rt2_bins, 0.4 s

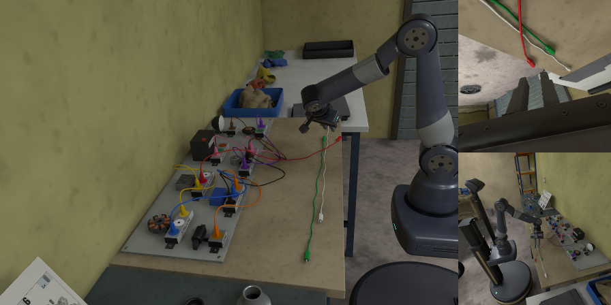R 383 -212 88, -23 -63 -74, 90 -43 9, 21. Base. Camera 372 1089 684, 26 -85 -46, -96 -24 -11

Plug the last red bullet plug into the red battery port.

0 114 111 101 112 152 143 206 128 128 128
